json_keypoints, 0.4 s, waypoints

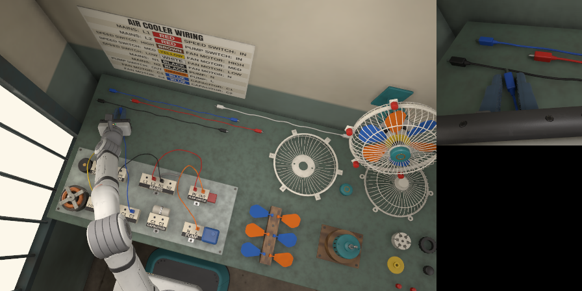R 736 372 15, 82 22 -53, 26 -96 0, 20. Base. Camera 359 -116 1255, 26 6 -96, 24 -97 0
{"arm": {"points": [637.6, 344.7, 78.2, 730.7, 390.8, 14.9, 741.1, 352.6, 14.8]}, "base": [0.0, 0.0, 0.000]}

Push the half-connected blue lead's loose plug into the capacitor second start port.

{"arm": {"points": [637.5, 344.4, 77.2, 733.1, 380.9, 13.7, 738.4, 361.6, 13.6]}, "base": [-0.7, 0.0, 0.000]}
